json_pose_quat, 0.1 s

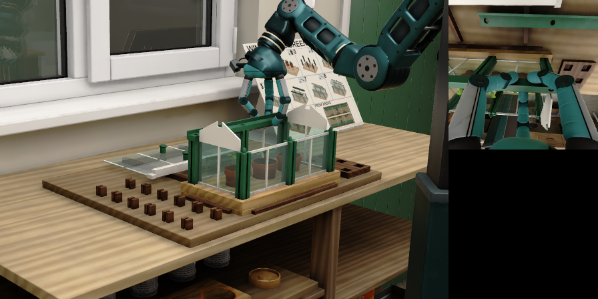R 357 356 1045, -13 -6 -99, 33 -94 1, 24, tips 0 -18 150, 15 9 149, -22 13 153. Base. Camera -1211 400 1380, 97 3 -25, 4 -100 3
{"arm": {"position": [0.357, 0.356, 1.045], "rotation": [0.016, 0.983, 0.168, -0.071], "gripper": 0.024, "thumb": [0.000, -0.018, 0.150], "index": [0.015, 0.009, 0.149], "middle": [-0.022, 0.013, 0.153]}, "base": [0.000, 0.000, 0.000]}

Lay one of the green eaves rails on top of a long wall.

{"arm": {"rotation": [0.016, 0.983, 0.168, -0.072], "gripper": 0.010, "thumb": [0.000, -0.021, 0.150], "index": [0.016, 0.009, 0.149], "middle": [-0.014, 0.009, 0.149]}}
